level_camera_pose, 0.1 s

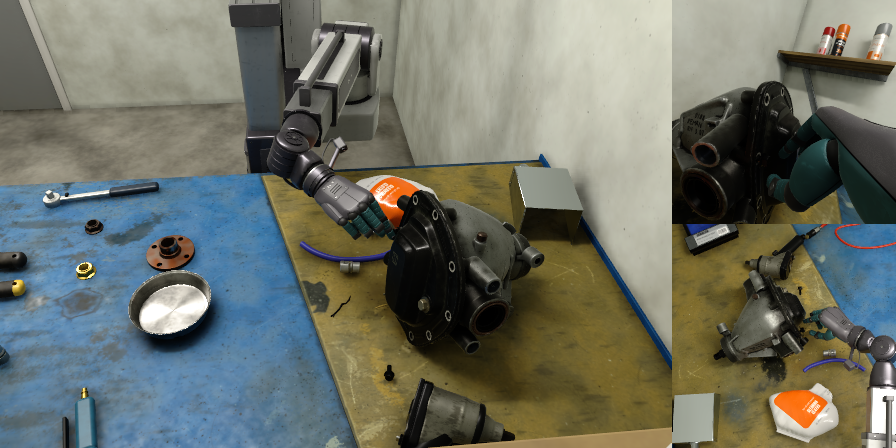R 90 642 661, 63 73 -25, 35 -56 -75, 9, tips 15 28 122, 15 67 123, 6 36 87, -9 31 79, -18 32 70. Camera 1703, 0 69 73, 100 0 0
R522661415563573475535444425009t500500500i500500500m500500500r500500500l500500500

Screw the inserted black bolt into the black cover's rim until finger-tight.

R521660415564576488535458416009i500501500r500500499l500501501
